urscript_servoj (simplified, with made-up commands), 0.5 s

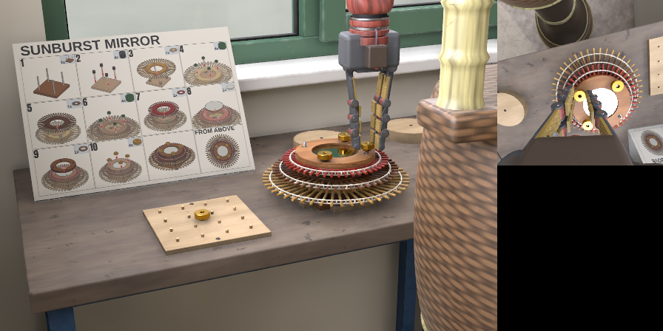R joints -14 10 47 108 0 16 -161, 418 96 113, -1 0 -100, 9 100 0, 23. Torso joints 320. Camera -647 569 474, 92 -23 -33, -25 -97 -3
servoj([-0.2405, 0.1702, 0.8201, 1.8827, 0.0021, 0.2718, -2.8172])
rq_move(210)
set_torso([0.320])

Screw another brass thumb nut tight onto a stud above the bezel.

servoj([-0.2408, 0.1635, 0.8183, 1.8872, 0.0017, 0.2730, -2.8167])
rq_move(222)
